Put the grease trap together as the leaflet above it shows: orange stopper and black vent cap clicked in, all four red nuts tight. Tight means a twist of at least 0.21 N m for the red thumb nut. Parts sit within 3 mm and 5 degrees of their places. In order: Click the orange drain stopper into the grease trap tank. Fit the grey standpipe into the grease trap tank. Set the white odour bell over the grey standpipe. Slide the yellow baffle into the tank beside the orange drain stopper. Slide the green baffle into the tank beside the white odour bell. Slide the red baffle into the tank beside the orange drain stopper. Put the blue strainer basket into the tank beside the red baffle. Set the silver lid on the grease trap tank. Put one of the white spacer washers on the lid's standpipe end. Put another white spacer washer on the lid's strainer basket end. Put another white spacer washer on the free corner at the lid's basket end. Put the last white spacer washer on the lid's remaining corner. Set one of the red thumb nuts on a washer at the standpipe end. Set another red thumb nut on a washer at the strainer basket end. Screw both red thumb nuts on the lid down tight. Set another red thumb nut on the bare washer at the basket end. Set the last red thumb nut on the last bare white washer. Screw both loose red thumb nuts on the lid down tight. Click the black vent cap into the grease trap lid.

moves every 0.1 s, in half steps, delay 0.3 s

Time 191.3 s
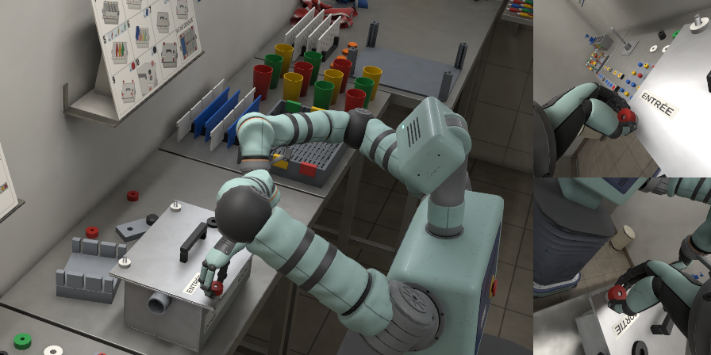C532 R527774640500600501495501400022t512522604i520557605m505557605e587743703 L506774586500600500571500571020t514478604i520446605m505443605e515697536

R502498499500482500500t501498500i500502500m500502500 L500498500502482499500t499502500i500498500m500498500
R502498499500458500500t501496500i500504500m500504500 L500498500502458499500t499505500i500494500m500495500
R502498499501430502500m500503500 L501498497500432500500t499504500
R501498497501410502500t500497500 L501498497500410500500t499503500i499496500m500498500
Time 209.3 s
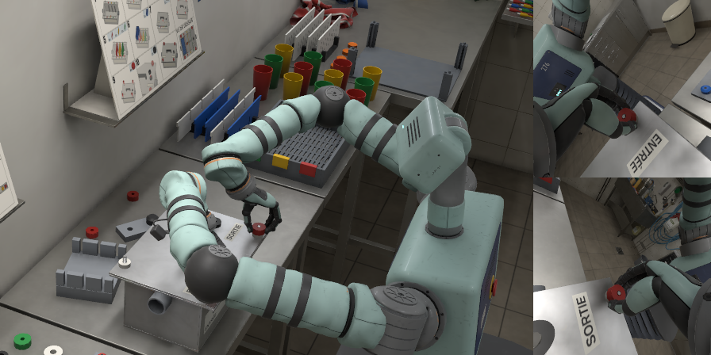C532 R526775639500600501600500500021t512522604i520556605m506555605e562722679 L506775586500600500426500567020t515478604i520445605m505444605e507717536

R504498498500612500500 L504498503500608500500
R504498498500612500500 L504498503500608500500
R504498498498614501500 L503496501500608500500
R504498498498612501500t503516496i499493498m500493498 L504496503500608500500t498486496i499508498m500509497e505478466
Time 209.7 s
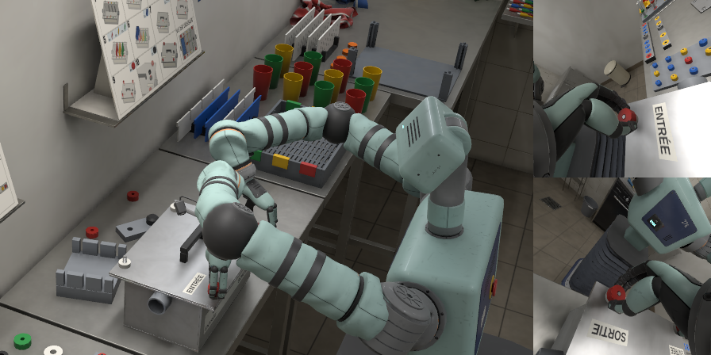C532 R527775639500600501565501424021t512521604i520555605m505555605e572739693 L506775586500600500500500600020t514478604i520445605m505444606e512705542

R504498498500612500500t501505499i500497499m500498499 L504498503503608501500t500495499i500502499m500503499
R503498496501604502500t501499500i500501500m500500499 L504498500502600499500t501500500i500499500m500499500
R503498496499562503500t501499500i500501500m500501500 L504496500500560500500t501501500i500498500
R504498498498516501500t501499500i500502500m500501500 L503498501500514500500t500502500i500498500m500498500
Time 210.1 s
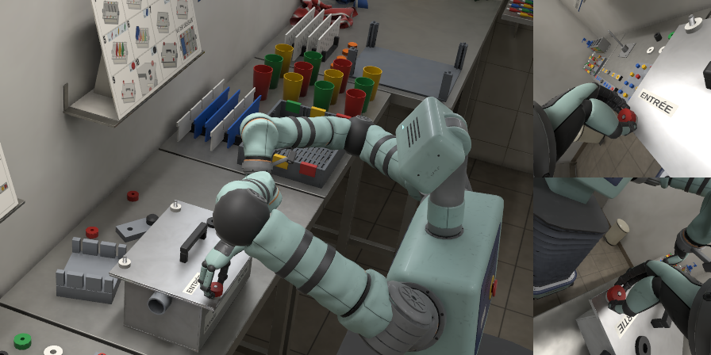C532 R527775639500600500495500400021t511521604i520555605m505555605e584747701 L506775586500600499567500574021t513478604i520445605m505444606e514700538

R502498499500480500500t501498500i500503500m500502500 L500498500502482499500t500503500i500498500m500498500
R502498499501454502500t501495500i500505500m500505500 L500498500502458499500t499506500i500495500m500495500
R503498496501428502500t501496500m500506500 L501498497500430500500t499504500m500496499
R503498496500406500500t501498500 L503498496500408500500
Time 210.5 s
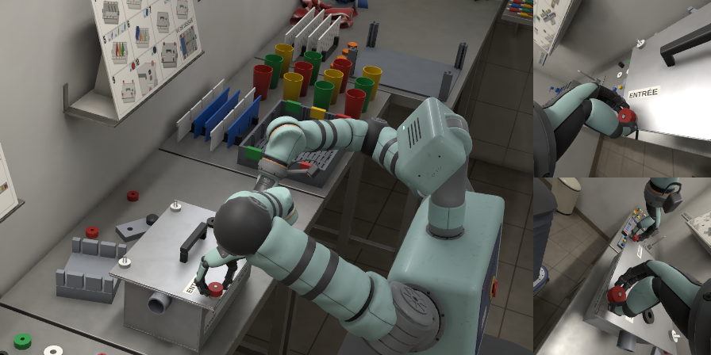C532 R527775639501600500451500413026t511519605i520558605m505558605e591748704 L506775587500600500592500538025t514480604i520442605m505441606e514698531

R501498497500396500500t501500500m500502500 L501498497500402500500m500500499
R501496497500396500500i500501500 L500498496500400500500
R503496496500394500500m500499500 L502496495500400500500
R502496495501394502500 L503498494500402500500e481544508
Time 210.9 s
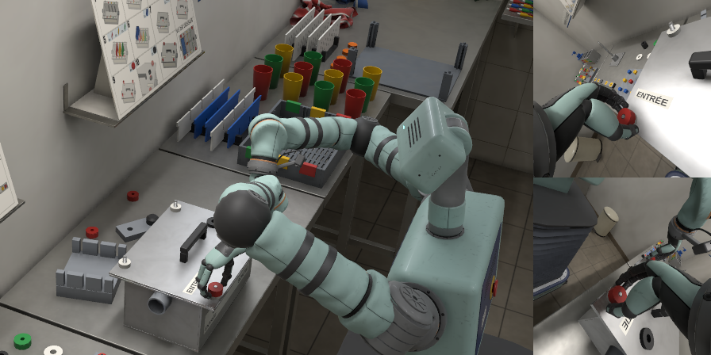C532 R527775640500600500508500400034t512515605i520562605m505563605e580744699 L506775587500600500556499583034t513484604i520438606m505437605e514701540

R503496496501396502500 L503498494500402500500
R503496496503396501500 L502498495500400500500
R501496497504394503500 L503498496500400500500
R502496499501394502500 L504498495500402500500
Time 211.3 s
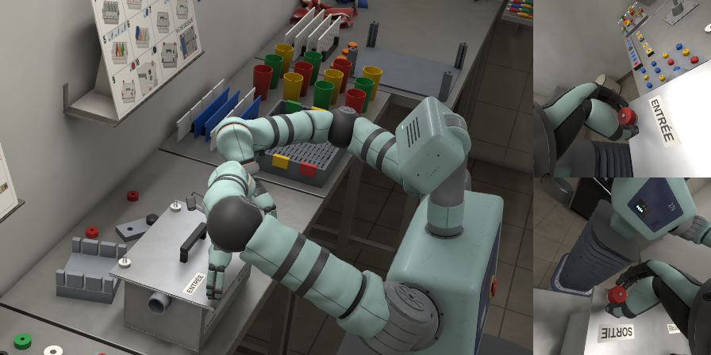C532 R527775639500600499578499437034t512516605i520563605m505563605e567732688 L506775586500600500482500598034t513484604i520438606m505437605e510710541

R502498499501394502500 L503498496500402500500e478570446
R502498499501394502500t500503500i500497500m500497500 L504498498500400500500t499497500i500504500m501502500
R504496500500396500500t500506500i500495500m500495500 L505498497500400500500t499495500i500506500m501504500
R504496500502402499500 L506498499500406500500i500506500m500504500
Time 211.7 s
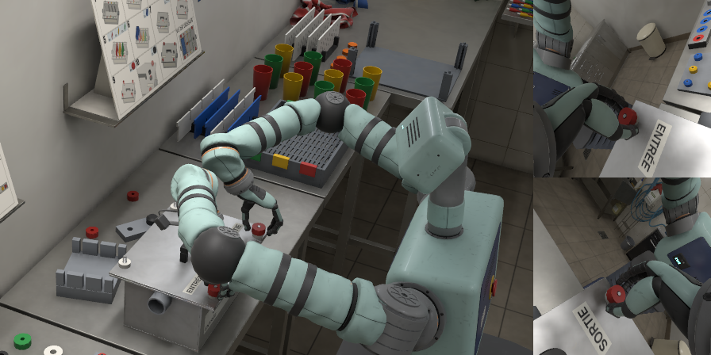C532 R527775639500600499599500513034t512516605i520563605m505562605e560716675 L506775586500600500419500558034t513484604i520438606m505437605e505723531

R502496499502440499500t500505500i500495500m500495500 L504498500500442500500t500496500i500506500m500505500
R503498501500480500500t500500499i500495500m500495500 Lt501500500i500506500m500505500
R504498503t500501500i500499500m500499500 Li500504500
Rt500509498i499496499m500497499 Lt502494499i500503499m500501499
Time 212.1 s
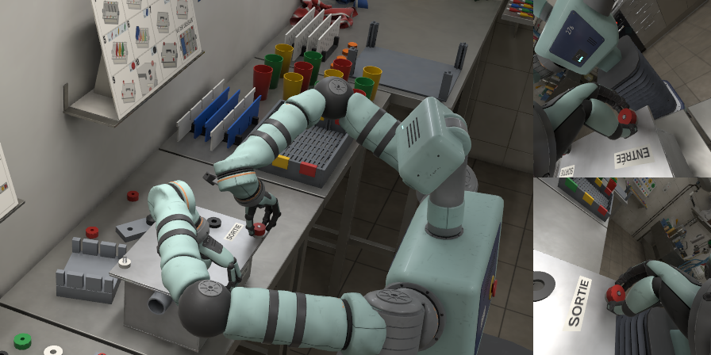C532 R527775639500600500569500573026t512520605i520559605m505558605e560707669 L506775586500600500400500497027t512481604i520443606m506441605e504734519

Rt501519495i499494498m500495497 Lt502485497i499506498m500503499
Rt502523493i499492498m500492497 Lt502478494i498509497m499506497
R503498501500508500500t502524492i499490497m500491496 L503498501500508500500t502476492i498511496m499509496
R503498501499550503500t502524492i498489497m500489496 L503498501498548501500t502475492i498513496m499510496
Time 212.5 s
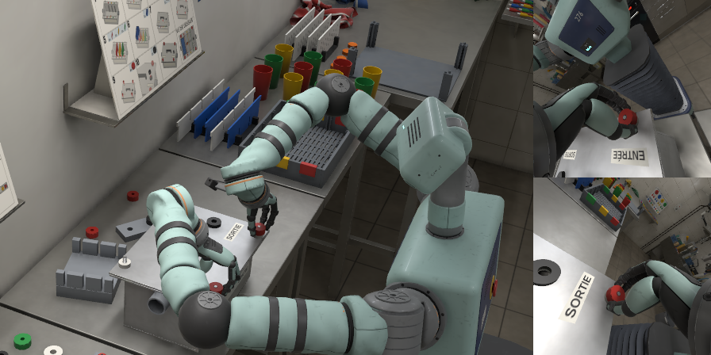C532 R527775639500600500562500579024t513520605i520557605m505556605e560705668 L506775586500600500401500488024t512482605i520446606m506443605e504735517

R504498503499592503500t502525491i498487496m500488495e492550527 L501498502499592503500t502475491i498513495m500510496
R504498503500610500500m499487495 L500498504501612502500
R503498501499614498500 L502496504500616500500
R503498501498614501500 L501496502498616501500t502477492
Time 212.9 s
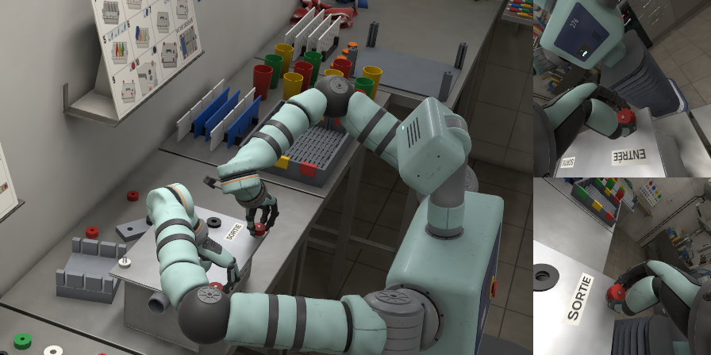C532 R526775639499600500580500560021t513523604i521557605m506557605e560711671 L506775585500600500401500514021t512479604i520446605m505444604e504729525

R504498500500610500500 L503496501498612501500
R504498500500594500500 L503496501500596500500
R504498498500578500500 L503496501500580500500
R503498496500570500500e532554535 L502496499501572502500
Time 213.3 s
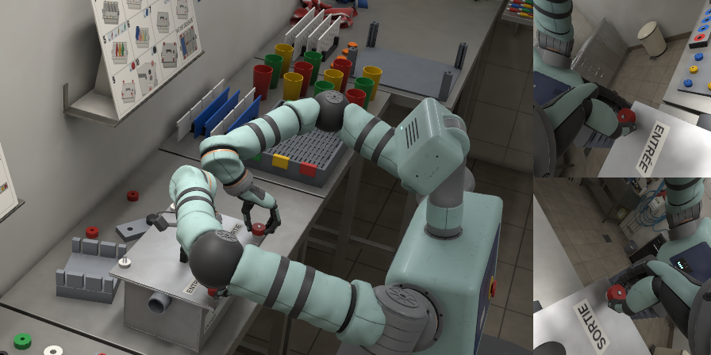C532 R526775639500600500597500477021t512523604i521556605m505556605e564726683 L505775586500600500447500585021t513478604i520445605m505443605e509713539

R503498496500562500500 L500496500501564502500
R503498496500538500500t506526491i498489497 L500496500500540500500t499477492i498515495
hold
R501496497500502500500
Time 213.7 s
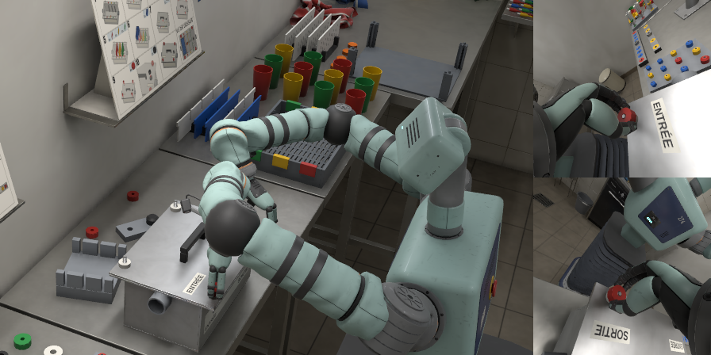C532 R527775640500600500572500431021t510522604i521555605m505556605e569736690 L506775586500600500499500600022t514478604i520444605m505443605e512706542

R501496497t509526490
R501498497500504500500 L499496498501504502500
R501498497500524500500 L500496500501524502500t497478492
R501496497500544500500 L498496501501544502500e502492490
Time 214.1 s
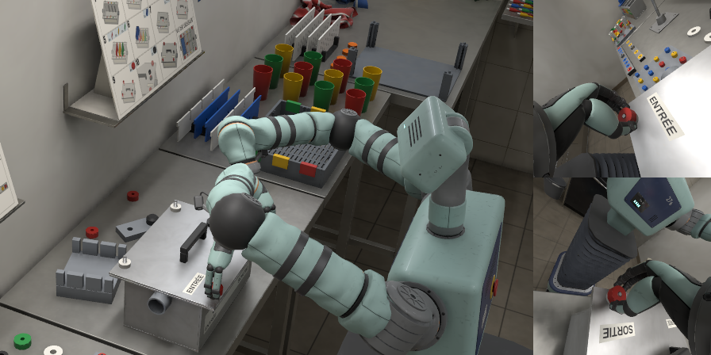C532 R527775640500600500559500419021t509522604i521555605m505557605e572739693 L506775586501600500516500599022t514478604i520444605m505443605e513704542

R501498497500552500500 L498496501502554499500
R501498497500550500500 L498496501502552499500
R501496497500532500500t510526490i497489496 L498496501501532502500
R501496497500512500500 L498496501501512502500t496478492
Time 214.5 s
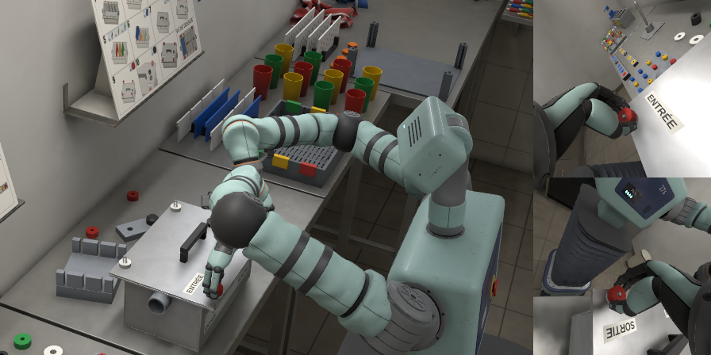C532 R527775640500600500540500408021t510522604i521555605m505557605e577743696 L506775586500600500537500593021t514478604i520444605m504444605e513703540

hold
hold
R501496497500516500500t513526490 L500496500500518500500
R501496497500532500500 L500496500500532500500t495478492
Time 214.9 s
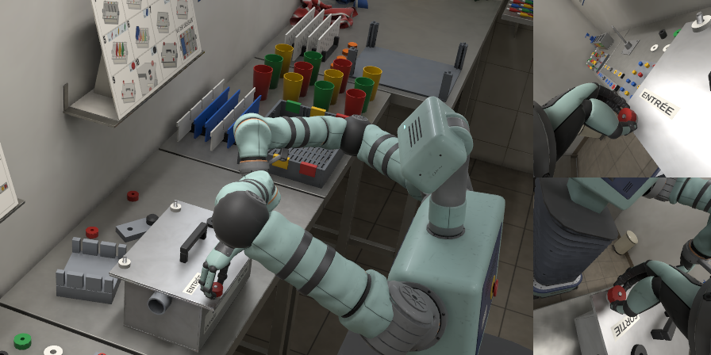C532 R527775640500600500522500402020t508523604i521555605m505556605e580745698 L506775586500600500554500584021t514478604i520444605m504444605e514701539

R501496497501536502500 L501496502503536501500
R501496497501534502500 L502496499502536499500t494478492i498512496m501511496
R501496497500522500500 L504496498500522500500
Rt514526490i496487496 L505496497500508500500
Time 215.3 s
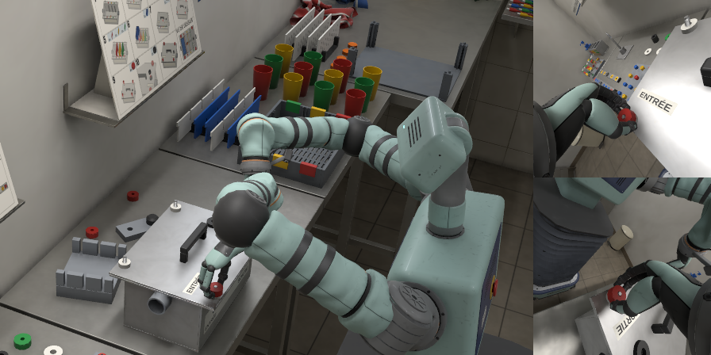C532 R527775640500600500507500400020t509523604i521555605m505556605e583746700 L505775587500600500566500575020t514477604i520447605m505443605e514700537

R504496498500504500500 Lt492478492
R505496497
hold
R505496497500502500500 L505496497501504502500
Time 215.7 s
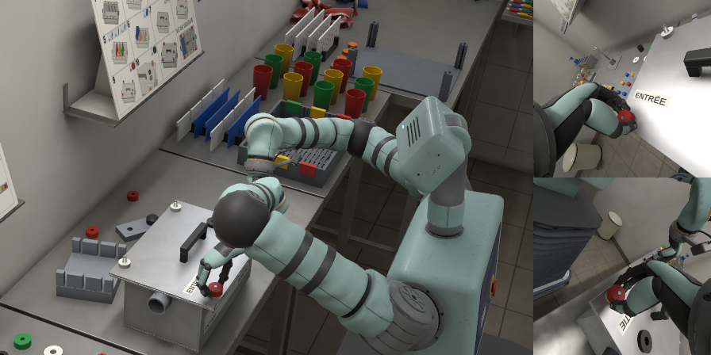C532 R526775640500600499495499400020t510523604i521556605m505555605e584747701 L505775587500600500576500566019t515477604i520447605m505444605e514699536

R505496497500516500500 L505496497502516499500t491479491
R505496497502530499500 L504496498502530499500
R505496497502536499500t514526490m500490496 L505496497500536500500
R505496497500536500500 L505496497500536500500
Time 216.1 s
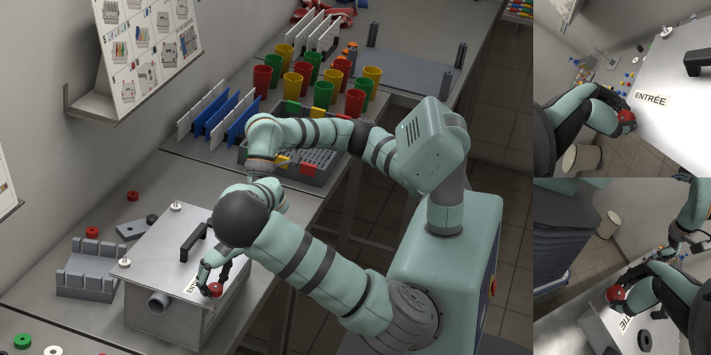C532 R526775640500600499492499400020t510523604i520556605m505554605e586748702 L505775587500600500577500564019t515477604i520447605m505443605e514699535

R505496497501522502500 L504496495500524500500
L504496495
R505496497500504500500
hold
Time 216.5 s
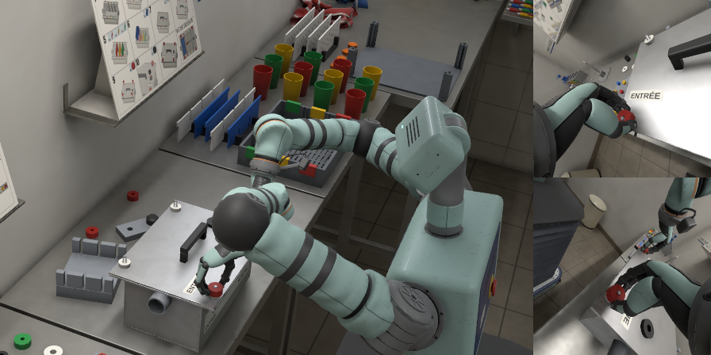C532 R526775640500600500468500405019t508524604i520556605m505555605e589749703 L505775587500600500590500544018t516476604i520447605m505444605e514698532

hold
R505496497500516500500 L505496497502518499500
R505496497500532500500 L505496497502532499500
R504496495502538499500 L504496495500538500500
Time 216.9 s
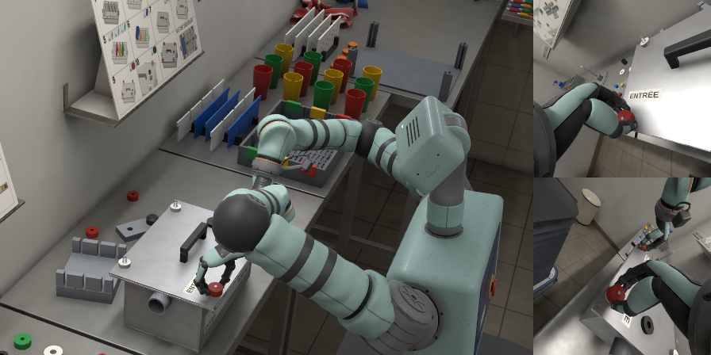C532 R526775640500600499467499406019t508524604i520556605m505555605e589749703 L505775587500600500591500542018t516476604i520447605m505444605e514698532

R505496497502536499500 L505496497500536500500
R505496497500524500500 L505496497503524501500
Rt519525490i497486495m499488495 Li499508497m500512495
L504496491500502500500
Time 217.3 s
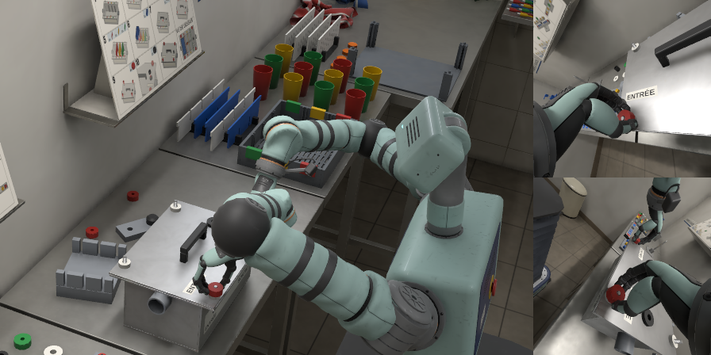C532 R526775640500600500450500413018t506524604i520555605m505555605e591749704 L505775587500600500597500525018t518476604i520447605m505444605e514697528

Lt489482492i500504498
Rt514519494i498489496m499491496 Lt495487496i500503499m500509497
Rt505506499i499496499m500497499 Lt497495499i500501500m500503499
Rt500499500i500501500m500501500 Lt500501500i499499500m500499500
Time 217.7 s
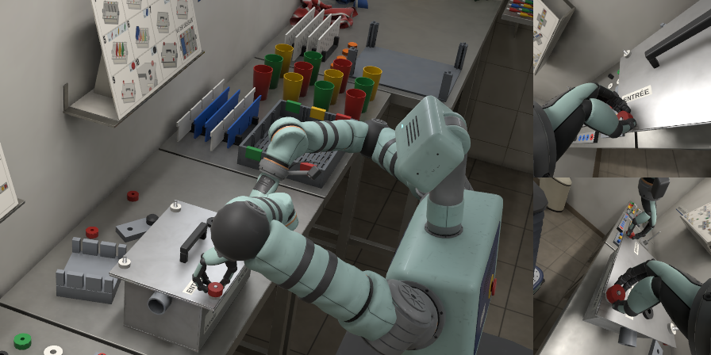C532 R526775640500600499443499418018t506525603i520556605m505555605e593749705 L506775588500600500599500515014t516474603i520451604m506444605e514697526

Rt501498500 Lt499501500i499499500m500499500
Rt502498500i500502500m500502500 Lt498502500i499499500m500499500
Rt502498500i500502500m500502500 Lt498503500i500498500m500499500
Rt503493500i500506500m500505500 Lt497506500i500493500m500495500
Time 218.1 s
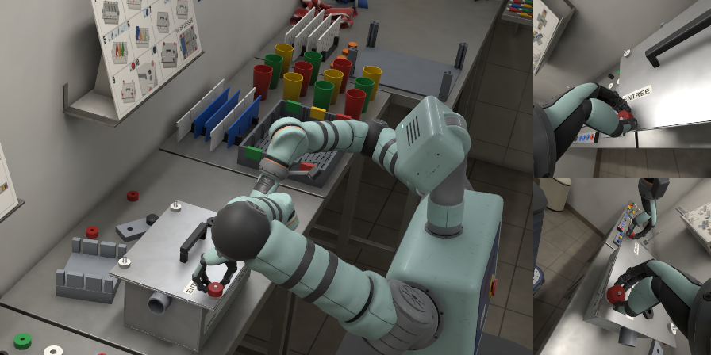C532 R526775640500600499442499418021t504524603i521557605m505557605e593749705 L506775587500600500599500515017t518475604i520449604m506442605e514697525

Rt506492501i499506500m501507500 Lt496508501i500490501m500495500
Rt506495501i499504500m500504500 Li499489501
Ri499500500m500501500 Lm499500500
R500494500t503500500i500499500 L499494498t499501500i500498500
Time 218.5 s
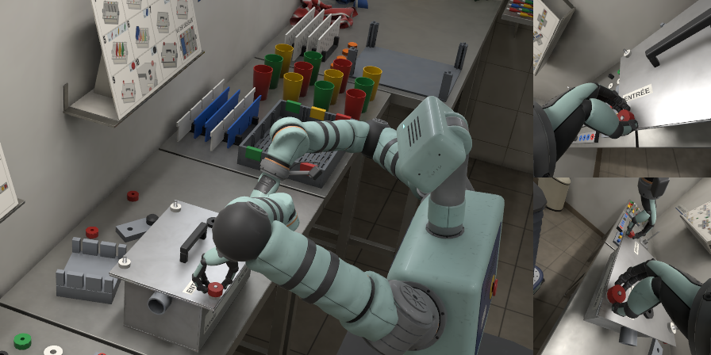C532 R527775640500600499442500419029t506519603i521561605m505561605e593749705 L506775587500600500599500514025t516479604i520444604m506438605e514697525

R502478499m500499500 L500478500t499500500i500501500
R502460499 L502460499m500501500
R503454496 L503444496i500501500
R503458496 L503436496
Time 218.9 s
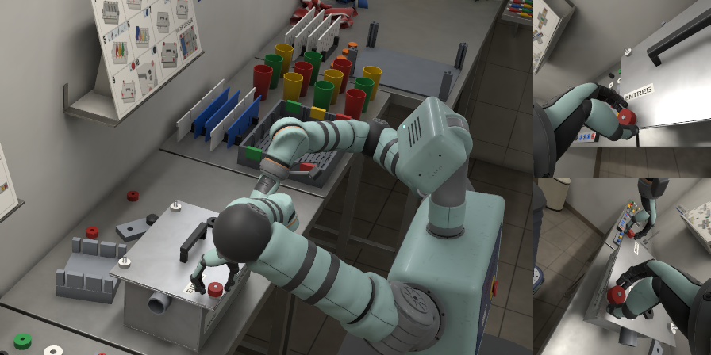C532 R526774640500600500442500419035t512516604i520563605m505563605e592748705 L506774587500600500599500515035t514484604i520436605m505437605e515697524

R502474499 L504442498
L502454499
R502498499 L500472500
hold
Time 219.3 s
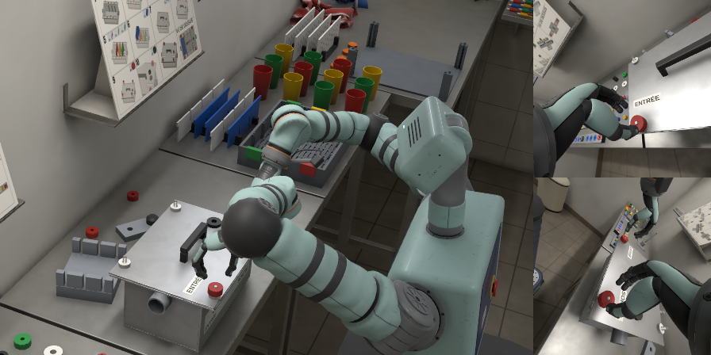C532 R527765639500600500442500419034t512516604i520563605m505563605e591744704 L506762587500600500599500515034t513484604i520437605m505437605e519691521

hold
hold
hold
hold
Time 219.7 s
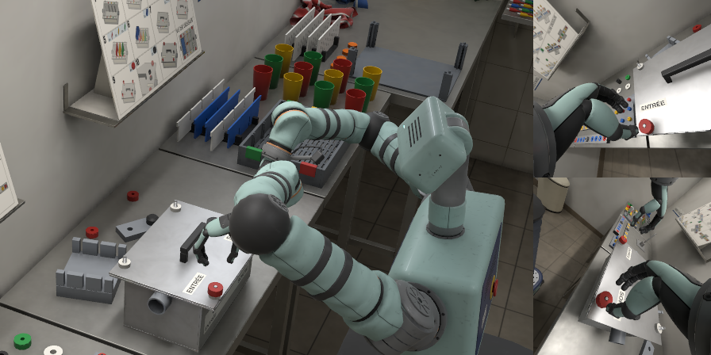C532 R527765640500600500442500419034t512516604i520563605m505563605e591744704 L506758587500600500599500515034t513484604i520437605m505437605e520689520

B503498500
B510492500
B521483500
B531474499
B539468499
B544465499
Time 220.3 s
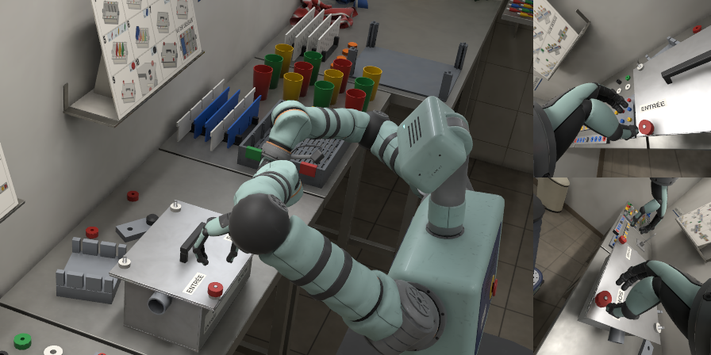C532 R525764641500600500442500419034t512516604i520563605m505563605e588744710 L505757589500600501599500515034t513484604i520437605m505437605e517689525

B546463499
B544465499
B539469499
B532474499
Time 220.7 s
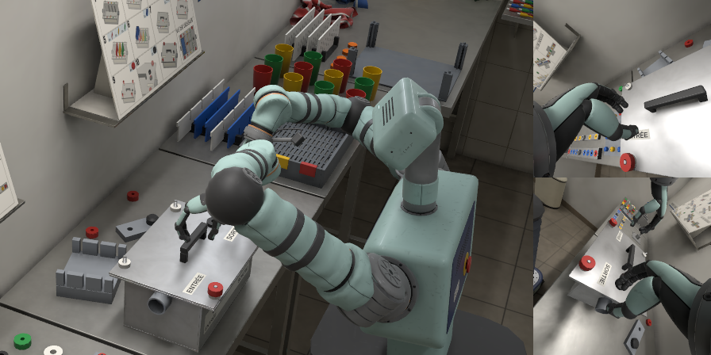C532 R515765661500600499441500419034t512516604i520563605m505563605e579744725 L494758608500600500599500515034t513484604i520437605m505437605e508689541

B522482500
B511491500
hold
hold
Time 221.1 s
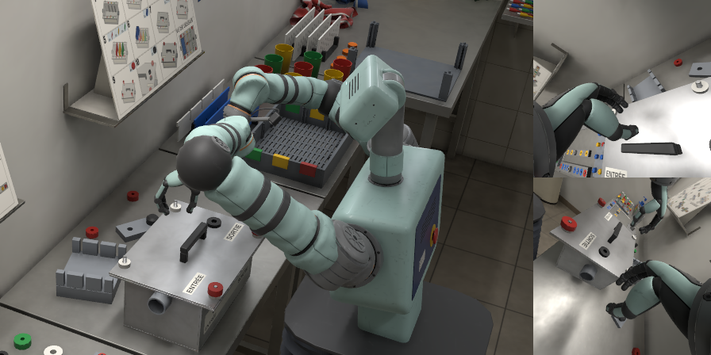C532 R503766682500600499441500419034t512516604i520563605m505563605e567744747 L482758629500600500599500514034t513484604i520437605m505437605e496689562

hold
hold
hold
R497500504500500500500
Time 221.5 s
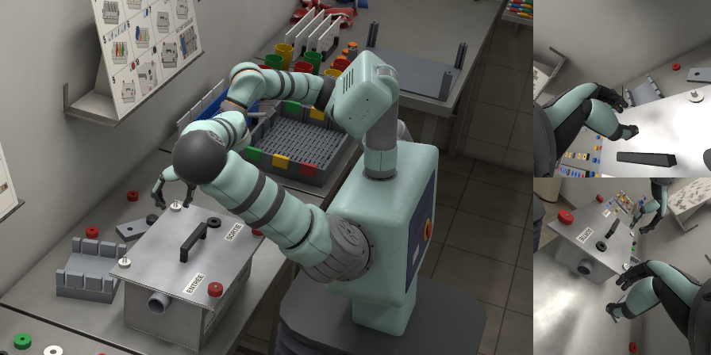C532 R503765682500600500441500419034t512516604i520563605m505563605e567744748 L482757629500600500599500514034t513484604i520437605m505437605e495689563

hold
hold
hold
L500498500t500501500m500499500
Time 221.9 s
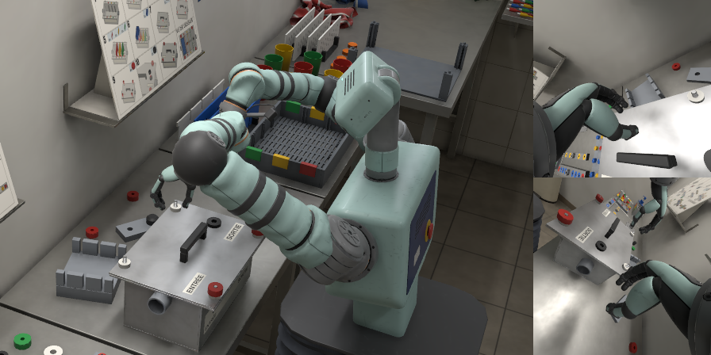C532 R502765683500600500441500419034t512516604i520563605m505563605e567744748 L481758631500600500599500514034t513484604i520437605m505437605e495689563

L488502511500502500500t500503500i500498500m500497500
L472508524500504500500
L451528544500506500500t500502500
L435550557500508500500
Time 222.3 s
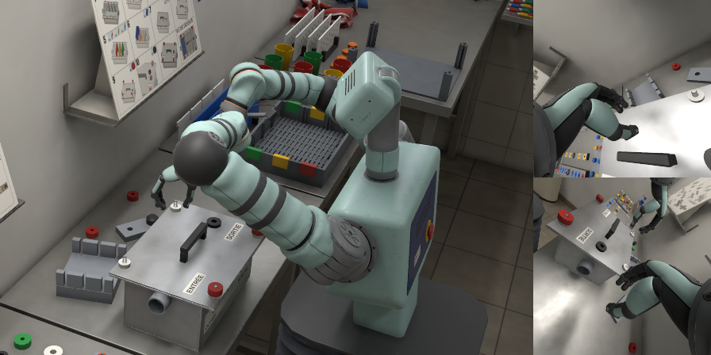C532 R502765683500600500441500419034t512516604i520563605m505563605e567744747 L481758630500600500599500514034t513484604i520437605m505437605e495689564

L425564564501510502500
L423570568501510502500
L423570568503508501500
L424570567503508501500
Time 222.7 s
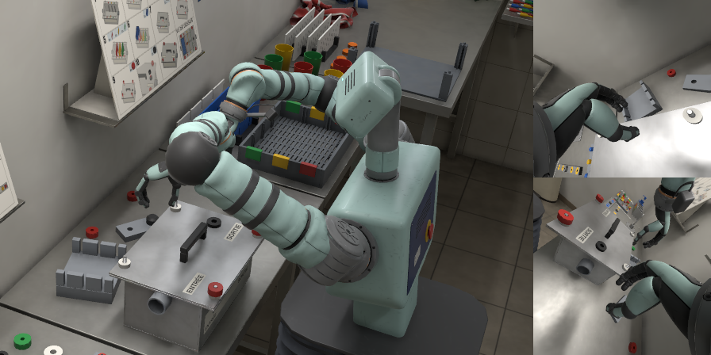C532 R502765683500600500441500419034t512516604i520563605m505563605e567744747 L471764640501600499599499510039t513486604i520435605m505435605e491695572

L423572568502508504500
L422572566502506504500
L425572564504506503500
L431568559504506503500
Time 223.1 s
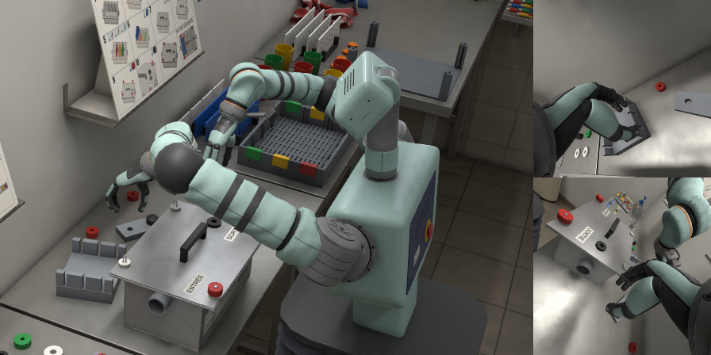C532 R502765683500600500441500419034t512516604i520563605m505563605e567744748 L451782657501600499600499503039t513486604i520435605m505435605e485714590

L449556545
L469538527
L488518511
L497504499
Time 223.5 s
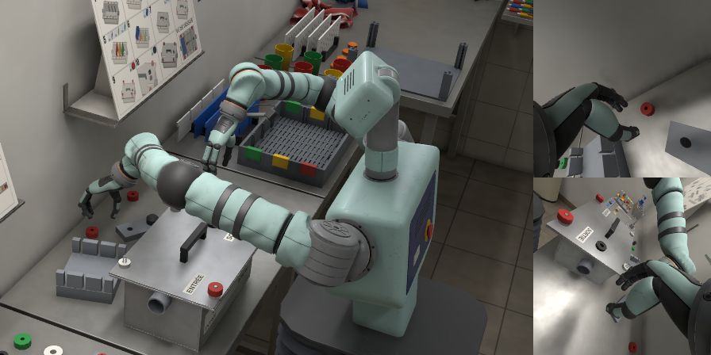C532 R502765683500600500441500419034t512516604i520563605m505563605e567744748 L435798671501600499600499499039t513486604i520435605m505435605e488734606

hold
hold
hold
hold
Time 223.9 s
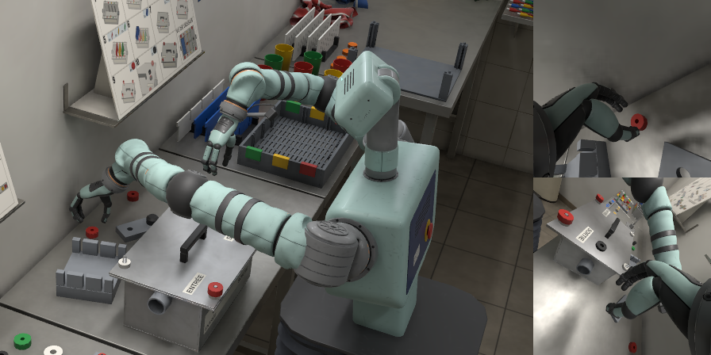C532 R502765683500600500441500419034t512516604i520563605m505563605e567744748 L432802674500600500600500499039t513486604i520435605m505435605e490738609

hold
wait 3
L503508494
L503522494500502500500
L503526496
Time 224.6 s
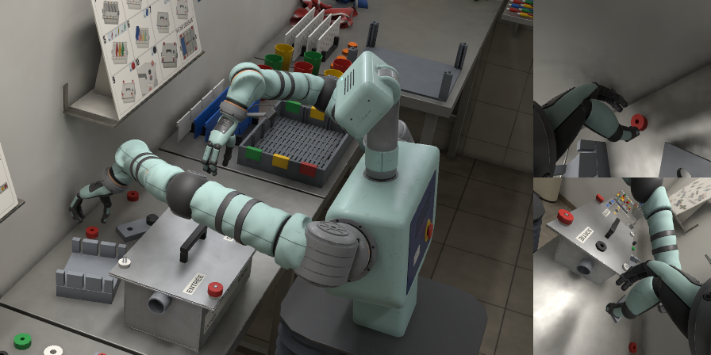C532 R502765683500600500441500419034t512516604i520563605m505563605e567744748 L432803674500600500600500499039t513486604i520435605m505435605e490738609

L503524496t500497500i500503500m500503500
L503522496t500494500i500505500m500505500
L503520496m500505500
L503508496t500495500i500505500m500505500
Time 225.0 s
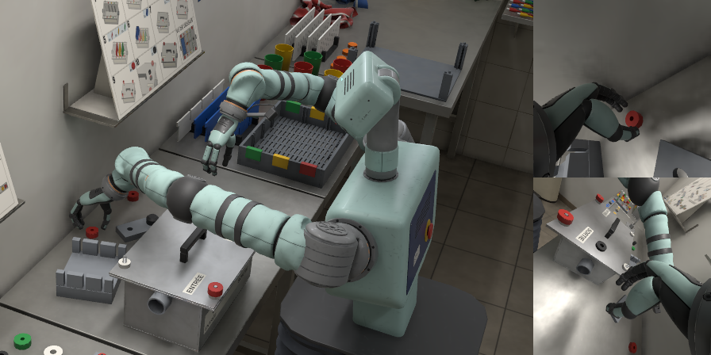C532 R502765683500600500441500419034t512516604i520563605m505563605e567744748 L432808674500600500600500498038t513486604i520436605m505435605e491742610

Lt500496500i500505500m500505500
Lt500496500i500505500m500505500
Lt500501500i501500500m500505500
Lt500496499i500502499m500501499
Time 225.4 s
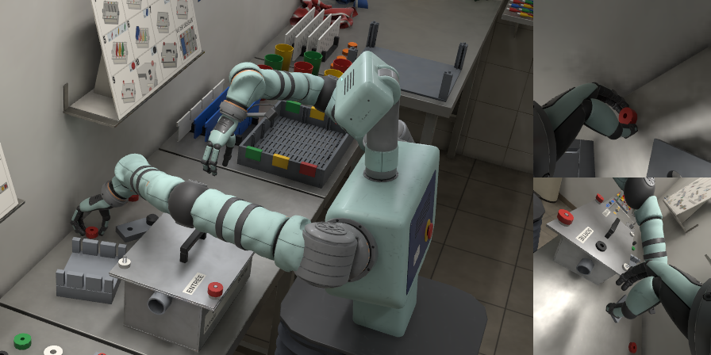C532 R502765683500600500441500419034t512516604i520563605m505563605e567744748 L432811674500600500600500498026t513480605i520442605m505441605e491744611

Lt501488497i499505498m500504498
Lt501480495i499509498m500507497
Lt501485496i499507499m500506498
hold
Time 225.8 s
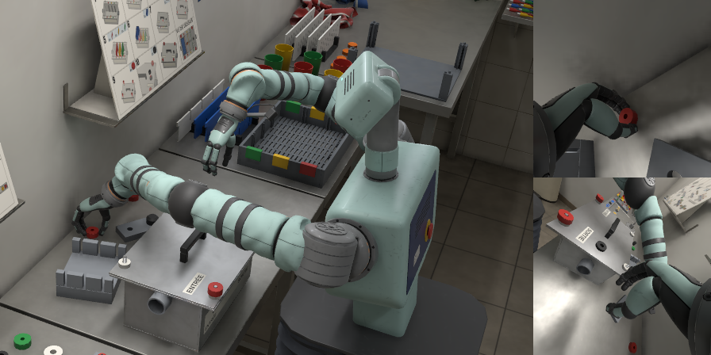C532 R502765683500600500441500419034t512516604i520563605m505563605e567744748 L432811674500600500600500498025t513480605i520443605m505443605e491744611

Li499508498
hold
Lt501488497
hold
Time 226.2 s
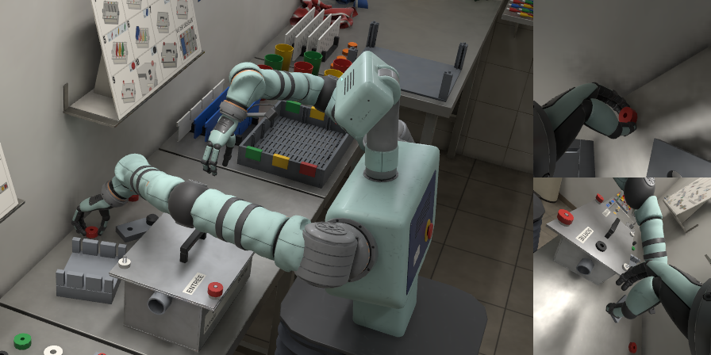C532 R502765683500600500441500419034t512516604i520563605m505563605e567744748 L432811674500600500600500498022t513478604i520443606m505443605e491744611

hold
R505492493500480500500t500498500i500502500m500502500 L503480494
R508488489500460500500 L507462487500496500500
R508490489500446500500i500502500 L515446469500488500500
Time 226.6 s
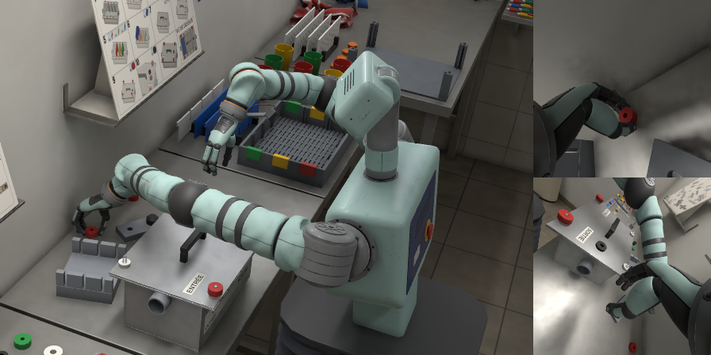C532 R502765683500600500441500419034t512516604i520563605m505563605e567744747 L432811674500600500600500498022t513478604i520443605m505443605e491744611

R508494489500438500500 L525436448500480500500t501486496m500507498
R508496489500436500500 L532428427499468498500t502484495i498509497m500508497
R506498490500434500500 L538422412499458498500t502482495i498510497e484424440
R504500491503432501500 L539420407499454498500t502481494m499509497
